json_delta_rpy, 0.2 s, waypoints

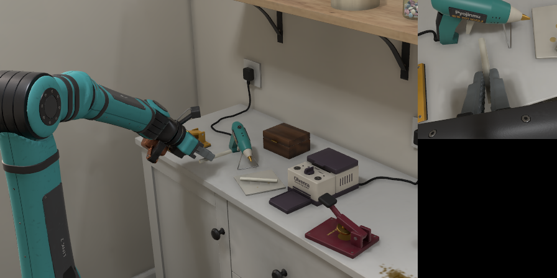R 642 280 49, 73 -4 -68, -12 -99 -7, 9. Camera -308 -1172 869, 50 76 -41, 82 -57 -7

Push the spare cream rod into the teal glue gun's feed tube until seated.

{"arm": {"position": {"x": -5.0, "y": 17.2, "z": 28.1}, "rotation": {"roll": 7.8, "pitch": -4.1, "yaw": -13.8}, "grip": 0.00}}
